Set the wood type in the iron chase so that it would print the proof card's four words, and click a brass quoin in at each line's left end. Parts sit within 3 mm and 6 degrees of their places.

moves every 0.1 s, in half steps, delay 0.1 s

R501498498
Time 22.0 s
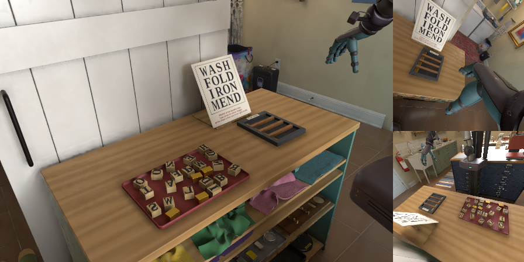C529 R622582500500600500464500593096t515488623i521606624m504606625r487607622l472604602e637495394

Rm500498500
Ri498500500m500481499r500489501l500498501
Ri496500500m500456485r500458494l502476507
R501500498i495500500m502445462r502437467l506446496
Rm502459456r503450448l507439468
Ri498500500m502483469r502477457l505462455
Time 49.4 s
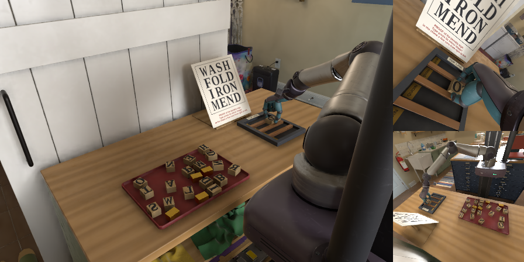C529 R578653541497600500441498581020t515523624i515571625m506545563r490542556l478542551e613562443

Ri500501500
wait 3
R500490497t500498500
R500478497
R498462499m500500502r500500501l500499501
R495452493i500501500m500499506r500498503l500499503
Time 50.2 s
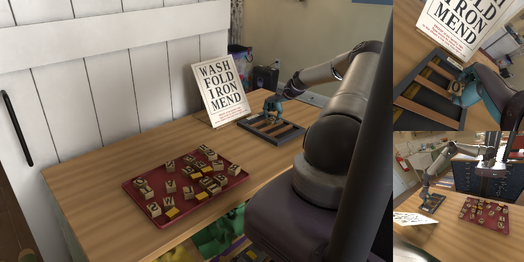C529 R578653541497600500441498581025t514520624i515574625m506545563r490542556l478542551e613561443

R482454475500502500500r500499506
R462460451500506500500t500499501m500500506r500499504l501499506
R438464418500508500500m500500506r500500503l501500504
R417466393500512500500r500500502
R405470376498512499500t501500500r500500502l500500502
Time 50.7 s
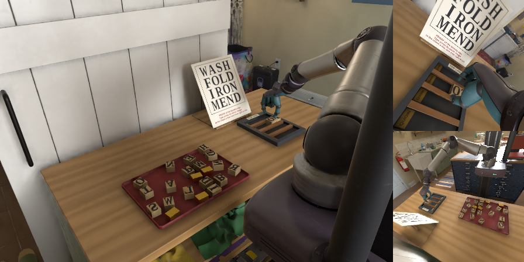C529 R573644536498600501443498582026t514518624i515575625m506544571r490540562l478540556e612550440

R400480367498514499500r500500502
R398490365498514499500m500500501r500500502
R398498365500514500500r500500502
R398502365500514500500r500500502l501499501
R398502365498514499500
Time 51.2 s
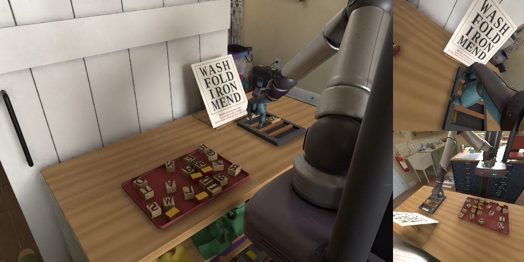C529 R553641510498600501451498587026t515518624i515575625m506543574r490540565l478540558e597526432

R398502365498514499500
R400502367498514499500
R400502367500516500500
R400502367500516500500
R400502367501514498500
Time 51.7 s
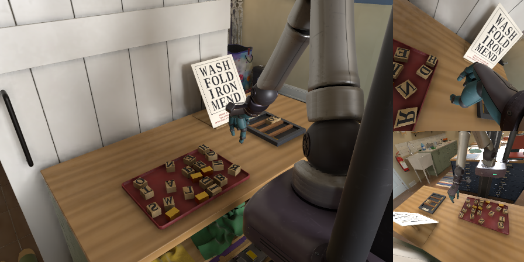C529 R531642483498600500460499592026t515518624i515575625m506543574r490540566l479539559e568512425

R401504368500514497500
R401504368500514497500
R400508367498514499500
R398516368498514499500
R402526371498514499500
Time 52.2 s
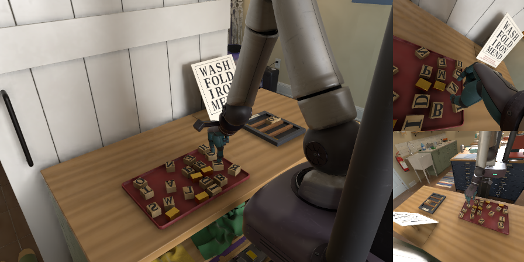C529 R512642459499600501469499595026t515518624i515575625m506543574r490540566l479539559e539507410

R413534382500512497500
R426534398501510498500
R444530420500508500500
R460522442
R478514467
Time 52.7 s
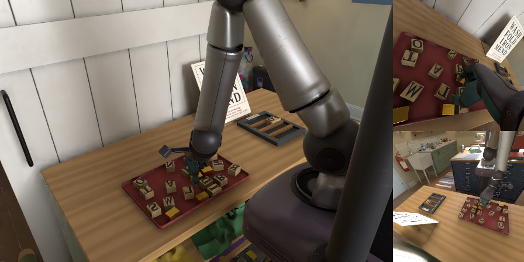C529 R492649434500600501478499597026t515518624i515575625m506543574r490540566l479539559e520511398

R490506484
hold
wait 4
R504500501
R506500502
R506500502500502500500
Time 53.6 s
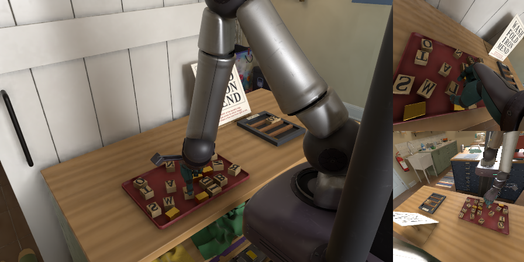C529 R489651429500600500479500598026t515518624i515575625m506543574r490540566l479539559e516513396

hold
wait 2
R503498500
hold
hold
R501506498
